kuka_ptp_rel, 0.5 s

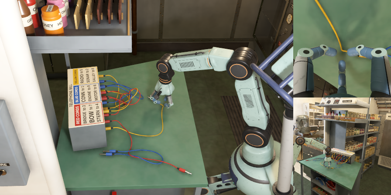R joints 31 4 101 5 62 27, 387 -219 22, 0 -4 -100, 51 -86 4, 28, tips 0 -22 133, 19 11 133, -19 11 132. Torso joints 82. Base. Camera 534 1001 1112, -4 -76 -65, -100 4 2

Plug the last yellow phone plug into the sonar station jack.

PTP_REL {A1 2.22, A2 2.03, A3 -5.96, A4 0.68, A5 -0.26, A6 -39.27}
GRIP(28.6)
